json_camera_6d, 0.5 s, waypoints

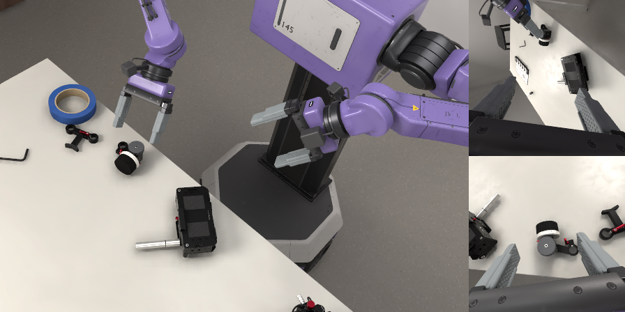R -219 -58 1253, -34 92 18, -87 -38 30, 89. L 69 -30 1068, -85 24 47, 47 77 44, 92. Camera 1840, 14 -59 -79
{"right": {"position": [-0.219, -0.058, 1.253], "rotation": [-0.348, 0.055, -0.936, -0.874, -0.379, 0.303], "gripper": 0.089}, "left": {"position": [0.069, -0.030, 1.068], "rotation": [0.257, -0.595, 0.762, 0.467, 0.766, 0.441], "gripper": 0.092}}

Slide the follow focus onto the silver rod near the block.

{"right": {"position": [-0.235, -0.016, 1.261], "rotation": [-0.348, 0.055, -0.936, -0.875, -0.379, 0.303], "gripper": 0.072}, "left": {"position": [-0.002, -0.034, 1.054], "rotation": [0.259, -0.594, 0.762, 0.291, 0.800, 0.524], "gripper": 0.086}}
